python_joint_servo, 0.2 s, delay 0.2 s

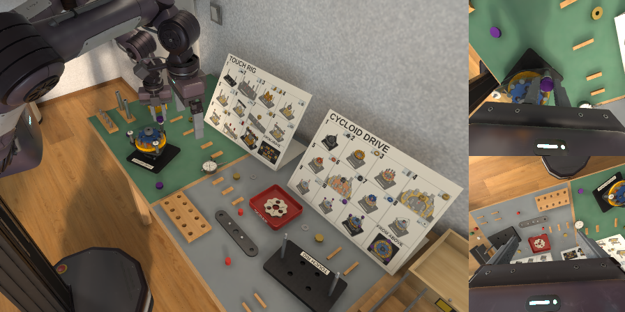R joints -31 146 46 95 -83 45 135, 485 -242 400, 0 0 -100, 0 100 0, 110. L joints 111 30 -126 98 -63 14 48, 496 156 140, 0 0 -100, 95 -32 0, 24. Torso joints 782. Base. Camera 297 -854 869, 33 65 -68, 89 -45 0
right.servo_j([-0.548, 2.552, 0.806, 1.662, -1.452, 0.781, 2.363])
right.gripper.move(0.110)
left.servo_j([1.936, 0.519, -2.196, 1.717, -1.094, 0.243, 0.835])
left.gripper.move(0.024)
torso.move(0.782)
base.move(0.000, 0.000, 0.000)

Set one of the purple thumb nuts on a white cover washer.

right.servo_j([-0.547, 2.551, 0.807, 1.664, -1.452, 0.781, 2.364])
left.servo_j([1.938, 0.517, -2.206, 1.720, -1.082, 0.244, -0.122])
left.gripper.move(0.000)
